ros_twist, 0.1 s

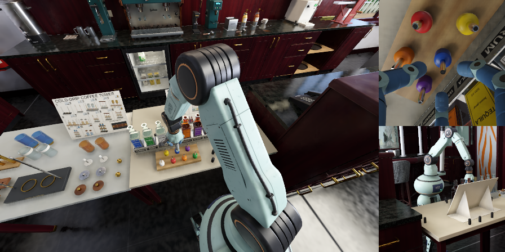R 441 88 872, -1 0 -100, 99 -14 -1, 43, tips 0 -30 147, 26 15 147, -26 15 146. Base. Camera 40 179 1552, 58 -26 -77, -41 -91 0

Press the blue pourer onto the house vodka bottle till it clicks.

twist: {linear: {x: 0.000, y: 0.000, z: 0.000}, angular: {x: 0.00, y: 0.00, z: 0.00}}
gripper: {position: 0.043}
thumb: {thumb_x: 0.000, thumb_y: 0.000, thumb_z: 0.000}
index: {index_x: 0.000, index_y: 0.000, index_z: 0.000}
middle: {middle_x: 0.000, middle_y: 0.000, middle_z: 0.000}
cmd_vel: {linear: {x: 0.000, y: 0.000}, angular: {z: 0.00}}
